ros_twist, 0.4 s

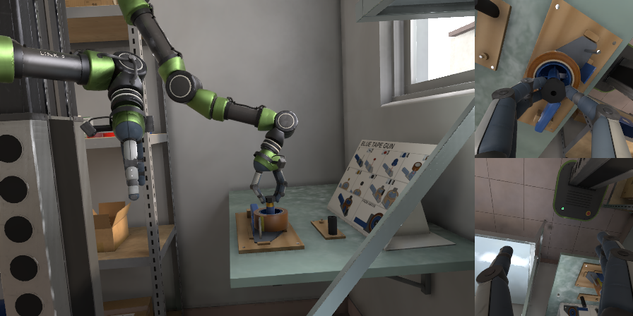R 183 -221 242, 0 0 -100, -26 96 0, 126, tips 0 -75 146, 12 74 147, -12 74 147. L 489 118 117, 1 -1 -100, -93 -36 -1, 27, tips 0 24 145, 12 -19 146, -12 -21 146. Base. Camera 372 -811 338, 3 99 -10, 100 -3 -6

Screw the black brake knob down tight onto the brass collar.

right_twist: {linear: {x: 0.000, y: -0.001, z: 0.000}, angular: {x: 0.00, y: 0.00, z: 0.00}}
right_gripper: {position: 0.126}
right_thumb: {thumb_x: 0.000, thumb_y: 0.000, thumb_z: 0.000}
right_index: {index_x: 0.000, index_y: 0.000, index_z: 0.000}
right_middle: {middle_x: 0.000, middle_y: 0.000, middle_z: 0.000}
left_twist: {linear: {x: 0.000, y: 0.002, z: 0.000}, angular: {x: 0.00, y: 0.00, z: -1.97}}
left_gripper: {position: 0.012}
left_thumb: {thumb_x: 0.000, thumb_y: 0.000, thumb_z: 0.000}
left_index: {index_x: 0.000, index_y: 0.000, index_z: 0.000}
left_middle: {middle_x: 0.000, middle_y: 0.000, middle_z: 0.000}
cmd_vel: {linear: {x: 0.000, y: 0.000}, angular: {z: 0.000}}
